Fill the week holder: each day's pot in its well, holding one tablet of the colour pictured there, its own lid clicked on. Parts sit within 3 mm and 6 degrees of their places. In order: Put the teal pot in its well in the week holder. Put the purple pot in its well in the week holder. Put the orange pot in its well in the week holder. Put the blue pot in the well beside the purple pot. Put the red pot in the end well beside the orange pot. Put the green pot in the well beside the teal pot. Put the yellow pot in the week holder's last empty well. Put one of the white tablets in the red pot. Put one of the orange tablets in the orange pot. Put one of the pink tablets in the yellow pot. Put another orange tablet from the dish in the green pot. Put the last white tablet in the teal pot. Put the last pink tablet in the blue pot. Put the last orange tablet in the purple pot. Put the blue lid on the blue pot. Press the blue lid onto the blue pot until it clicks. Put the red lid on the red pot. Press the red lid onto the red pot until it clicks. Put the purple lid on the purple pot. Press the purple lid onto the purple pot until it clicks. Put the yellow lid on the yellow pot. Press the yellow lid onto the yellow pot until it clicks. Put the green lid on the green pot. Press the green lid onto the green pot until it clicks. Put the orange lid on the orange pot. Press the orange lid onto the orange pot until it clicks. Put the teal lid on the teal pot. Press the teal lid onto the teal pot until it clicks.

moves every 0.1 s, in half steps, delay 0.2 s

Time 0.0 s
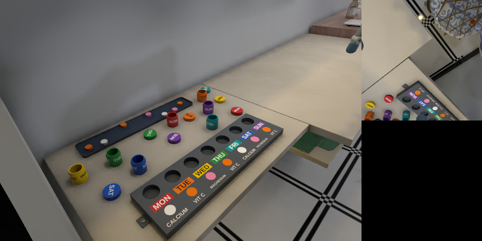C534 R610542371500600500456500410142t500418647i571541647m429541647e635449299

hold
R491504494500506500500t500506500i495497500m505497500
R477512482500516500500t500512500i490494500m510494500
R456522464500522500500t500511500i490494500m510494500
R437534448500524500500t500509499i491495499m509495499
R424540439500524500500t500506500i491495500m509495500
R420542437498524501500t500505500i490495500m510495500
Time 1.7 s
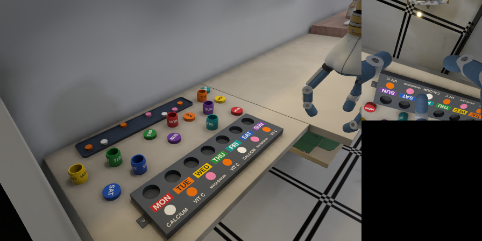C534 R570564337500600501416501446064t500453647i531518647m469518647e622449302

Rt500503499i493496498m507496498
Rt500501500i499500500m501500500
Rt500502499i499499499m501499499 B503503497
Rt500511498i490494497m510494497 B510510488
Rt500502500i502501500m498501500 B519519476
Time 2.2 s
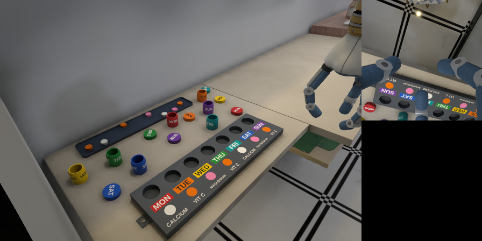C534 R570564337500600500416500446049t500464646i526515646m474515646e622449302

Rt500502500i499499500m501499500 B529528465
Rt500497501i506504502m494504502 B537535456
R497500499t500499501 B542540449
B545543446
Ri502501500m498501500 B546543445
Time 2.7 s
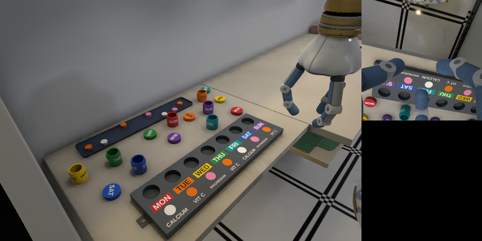C534 R555564340500600500409500458046t500468646i526515646m474515646e602449299

B545541448
B539536453
B533531460
B524523470
B515515482
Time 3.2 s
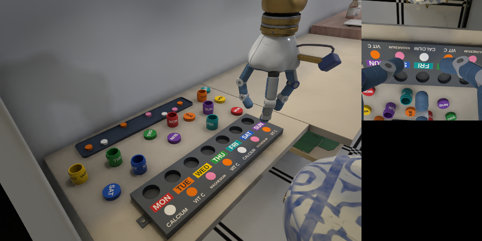C534 R537564347500600500404500474049t500467647i528516646m472516646e579449298

hold
hold
hold
hold
hold
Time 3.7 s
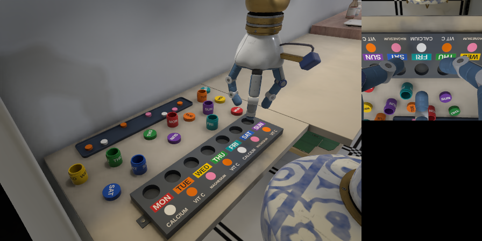C534 R533564349500600500402500478049t500467647i528516646m472516646e570449299

hold
R496494512
R488488526
R477488550
R467494572t500501500
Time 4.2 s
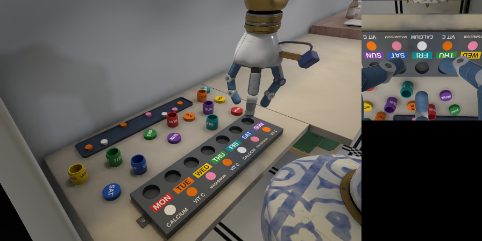C534 R532563351500600500402500478049t500467647i528516646m472516646e570449299

R460504587t500504499i495497499m505497499
R460516587t500501500i499499500m501499500
R463536580
R468556570
R474572556
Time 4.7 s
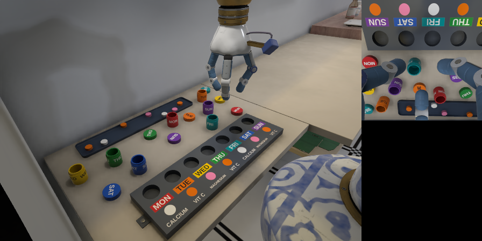C534 R522564371500600499402500478044t500469646i526515646m474515646e557452313

R482576542
R488564526
R492546514
R496524505
hold
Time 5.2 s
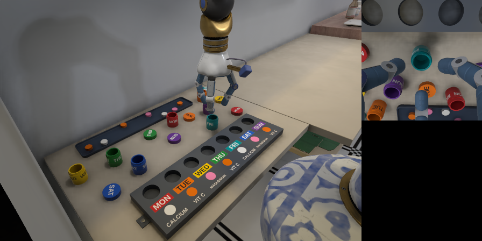C534 R516582383500600499402500478046t500469647i527515646m473515646e544463331

hold
hold
hold
R502506499
R503516498499498498500
R503524498
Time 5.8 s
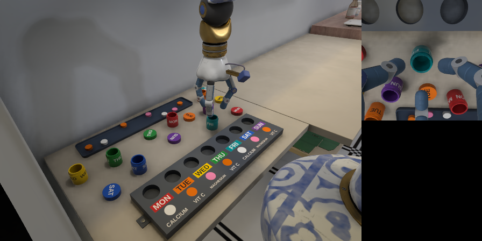C534 R516584383500600500402500478046t500469647i527515646m473515646e544464331

R502530499
R500532500
R500530500t500503500i498499500m502499500
R500522500t500505500i496498500m504498500
R500514500t500505500
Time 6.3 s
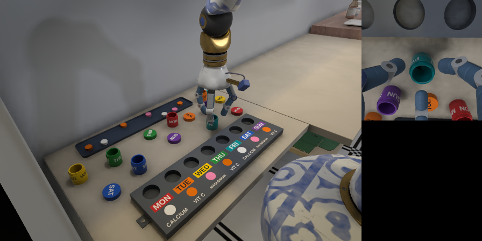C534 R517591383500600499403500477046t500469647i527515646m473515646e541467335

Rt500505500i496498500m504498500
Rt500505500i496498500m504498500
Rt500505500i496498500m504498500
Rt500505500i496498500m504498500
R501498497t500502499i498499499m502498499
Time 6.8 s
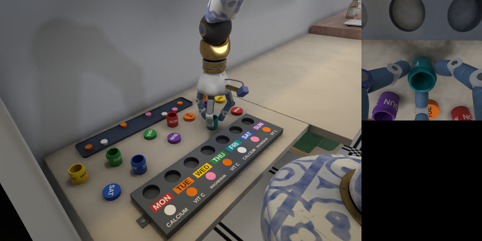C534 R517593383500600500403500477033t500477647i522512646m478513646e541468336

R501486494t500507497i491495496m509495496
R503472489t500511494i486491492m515491492
R508464467t500513494i484490492m516491492
R512466443
R514476428i485491493
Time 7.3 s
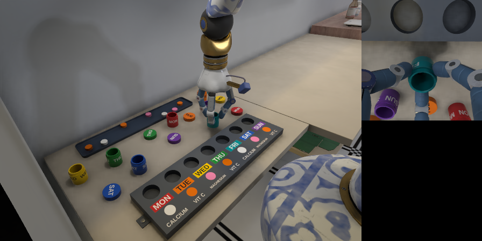C534 R518589379500600500403500477029t500479646i520511646m480512646e543464332

R514488425500500500500
R511498439
R508504460
R504504481
hold
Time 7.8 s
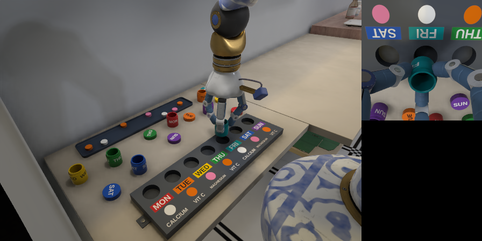C534 R521586363500600500403500477028t500479646i520511646m480512646e548458322

hold
hold
R502508499
R502514499
R502516499
R500516500
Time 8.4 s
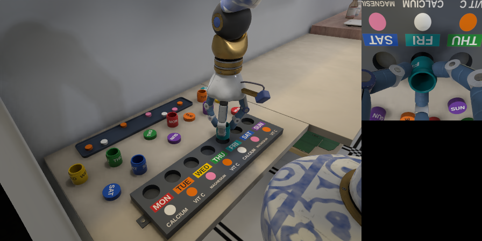C534 R521587362500600500403500477028t500479646i520511646m480512646e547458322

R500518500
R500520500t500509496i489493495m512493495
R502516499t500503499i496498499m504498499
R500508500t500499500i501500500m500501500
Rt500499500i501501500m499501500
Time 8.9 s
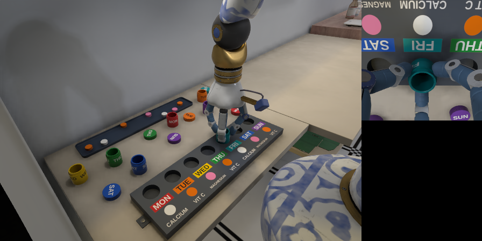C534 R521592362500600500403500477029t500479646i520512646m480512646e545460325

Rt500498500i502501500m499501500
Rt500498500i502501500m498501500
Rt500496500i503502500m497502500
Ri502501500
Rt500497500
R500496500t500498500i501500500m499500500
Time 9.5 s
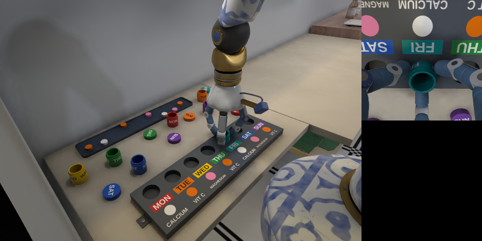C534 R521592362500600500403500477037t500474646i523514646m476514646e544460325

R500480500
R501462502t500497500i503501500m498501500
R499454510
R497460525
R493476556i501501500
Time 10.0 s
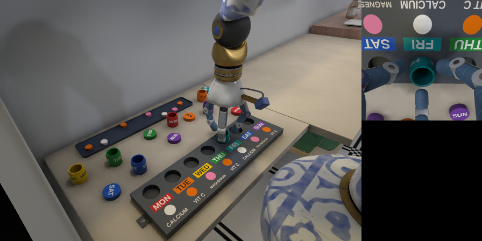C534 R521587362500600500403500477043t500470646i525514646m474515646e548458322

R490490586
R488500605e473534555
R486502610
R486504610
R487506603
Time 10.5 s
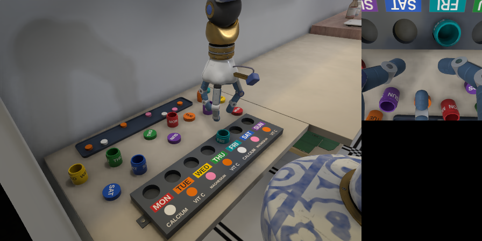C534 R519583379500600499403500477045t500469646i527515646m473515647e545462329

R490510582
R493512556
R496506528
R499502510
hold
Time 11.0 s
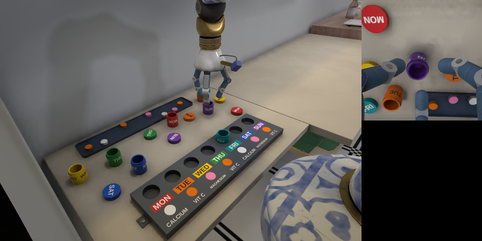C534 R516585403500600499403500477045t500469646i527515646m473515647e541473344

hold
R500512500
R501526502
R501536502
R499534503t500502500i498499500m502499500
